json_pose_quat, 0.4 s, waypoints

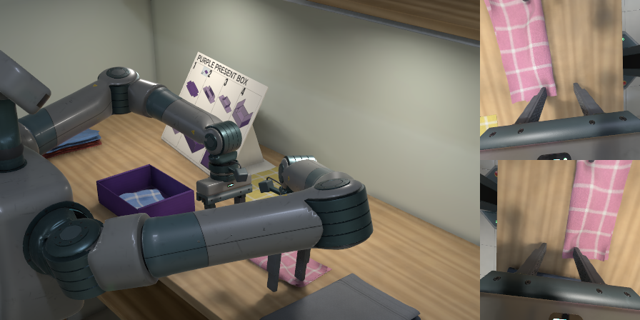R 549 -204 823, -7 8 -99, 100 0 -7, 68. L 546 10 820, -7 -9 -99, -100 0 7, 68. Base. Camera -381 -1306 1754, 54 73 -41, 79 -61 -3
{"right": {"position": [0.549, -0.204, 0.823], "rotation": [0.054, -0.706, -0.706, -0.005], "gripper": 0.068}, "left": {"position": [0.546, 0.010, 0.820], "rotation": [0.057, 0.708, -0.704, 0.009], "gripper": 0.068}, "base": [0.000, 0.000, 0.000]}

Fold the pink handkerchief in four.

{"left": {"position": [0.534, 0.010, 0.820]}}
